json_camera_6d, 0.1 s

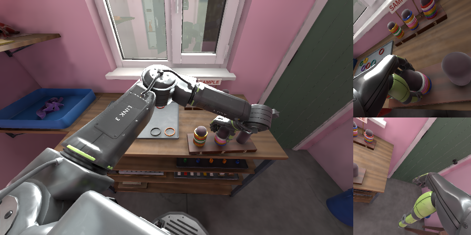R 519 1 225, 0 73 68, 39 -63 67, 96, tips 15 -12 123, 21 106 124, 4 106 125, -13 107 122, -28 104 102. L 215 74 548, 0 74 68, 30 65 -70, 55, tips 16 -9 125, 21 -80 125, 4 -79 125, -12 -72 122, -28 -74 109. Base. Head 23 43. Camera 510, 0 -73 -68
{"right": {"position": [0.519, 0.001, 0.225], "rotation": [-0.922, -0.264, 0.283, 0.387, -0.629, 0.674], "gripper": 0.096, "thumb": [0.015, -0.012, 0.123], "index": [0.021, 0.106, 0.124], "middle": [0.004, 0.106, 0.125], "ring": [-0.013, 0.107, 0.122], "little": [-0.028, 0.104, 0.102]}, "left": {"position": [0.215, 0.074, 0.548], "rotation": [0.954, -0.204, 0.220, 0.300, 0.645, -0.703], "gripper": 0.055, "thumb": [0.016, -0.009, 0.125], "index": [0.021, -0.080, 0.125], "middle": [0.004, -0.079, 0.125], "ring": [-0.012, -0.072, 0.122], "little": [-0.028, -0.074, 0.109]}, "base": [0.000, 0.000, 0.000], "head": [0.399, 0.751]}

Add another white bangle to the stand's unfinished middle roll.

{"right": {"position": [0.519, 0.001, 0.225], "rotation": [-0.922, -0.264, 0.283, 0.387, -0.629, 0.674], "gripper": 0.096, "thumb": [0.015, -0.012, 0.123], "index": [0.021, 0.106, 0.124], "middle": [0.004, 0.106, 0.125], "ring": [-0.013, 0.107, 0.122], "little": [-0.028, 0.104, 0.102]}, "left": {"position": [0.215, 0.062, 0.537], "rotation": [0.954, -0.205, 0.220, 0.300, 0.645, -0.703], "gripper": 0.065, "thumb": [0.016, -0.002, 0.125], "index": [0.021, -0.088, 0.125], "middle": [0.004, -0.088, 0.125], "ring": [-0.012, -0.083, 0.123], "little": [-0.027, -0.085, 0.109]}, "base": [0.000, 0.000, 0.000], "head": [0.399, 0.751]}
